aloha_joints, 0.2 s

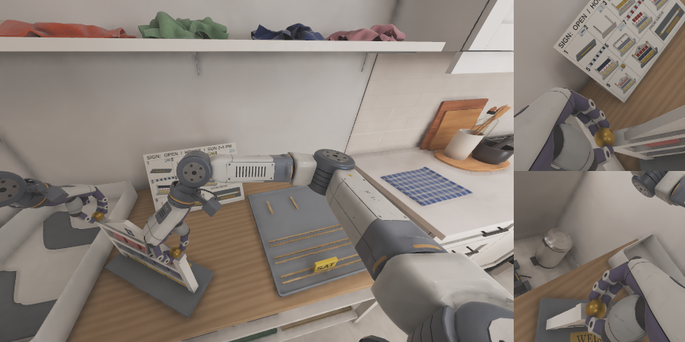R joints 86 22 -81 102 105 -66 -32, 423 69 241, 1 -1 -100, -32 95 -1, 17, tips 15 31 124, 25 63 125, 5 63 124, -10 41 57, -21 41 52. L joints 62 51 -45 91 69 -75 4, 632 290 242, 0 1 -100, -90 43 0, 18, tips 15 -30 124, 24 -64 126, 6 -62 125, -10 -41 57, -21 -41 52. Torso joints 768. Base. Head -22 35. Camera 132 -33 646, 76 -30 -57, -37 -93 0
[1.081, 0.889, -0.785, 1.592, 1.204, -1.310, 0.067, 0.19, 0.015, -0.030, 0.124, 0.024, -0.064, 0.126, 0.006, -0.062, 0.125, -0.010, -0.041, 0.057, -0.021, -0.041, 0.052, 1.493, 0.377, -1.421, 1.777, 1.837, -1.150, -0.550, 0.18, 0.015, 0.031, 0.124, 0.025, 0.063, 0.125, 0.005, 0.063, 0.124, -0.010, 0.041, 0.057, -0.021, 0.041, 0.052, 0.768, 0.000, 0.000, 0.000, -0.377, 0.612]

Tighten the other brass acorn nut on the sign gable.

[1.118, 0.836, -0.761, 1.396, 1.480, -1.382, -0.506, 0.03, 0.016, -0.042, 0.120, 0.022, -0.056, 0.123, 0.006, -0.057, 0.123, -0.011, -0.042, 0.057, -0.021, -0.041, 0.051, 1.559, 0.442, -1.498, 1.955, 1.538, -0.999, 0.066, 0.03, 0.017, 0.047, 0.119, 0.023, 0.054, 0.122, 0.006, 0.056, 0.121, -0.011, 0.041, 0.057, -0.021, 0.042, 0.051, 0.768, 0.000, 0.000, 0.000, -0.377, 0.612]
